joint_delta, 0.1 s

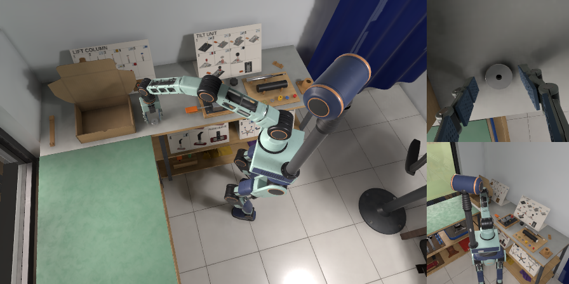R joints -2 64 -7 56 7 60 49, 690 -18 37, 1 -1 -100, -80 -60 0, 64. Torso joints 358. Base. Camera 188 743 1392, 9 -47 -88, -96 -29 6

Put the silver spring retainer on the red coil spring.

R501503500504500493499500
